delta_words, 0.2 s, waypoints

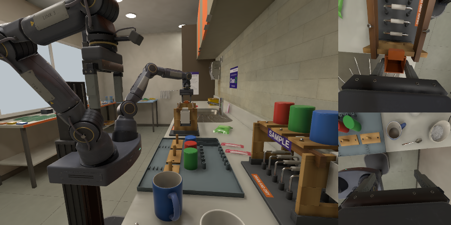R -157 37 409, 0 100 0, -13 0 -99, 110. L 141 168 1325, -1 100 0, -99 -1 14, 50. Base. Camera 341, -1 18 98, 100 3 0

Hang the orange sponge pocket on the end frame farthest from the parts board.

R away 1 tipaway 0 L left 1 down 7 away 1 tipaway 0 close 1 B500500500
